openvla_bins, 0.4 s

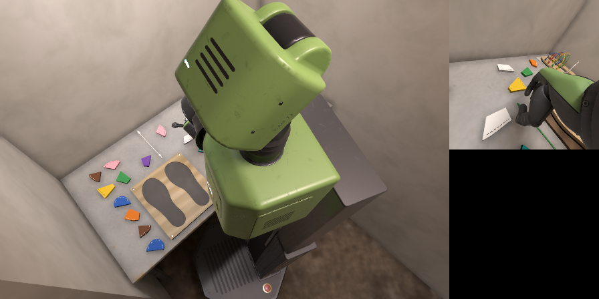R -120 -101 1270, -13 39 91, 29 -87 41, 12, tips 17 27 106, 17 65 108, 6 44 74, -10 40 66. Base. Camera 1105, 1 -49 -87

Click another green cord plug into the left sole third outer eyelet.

133 133 133 126 129 136 21 128 129 128 128 127 128 128 128 128 128 128 127 128 128 128
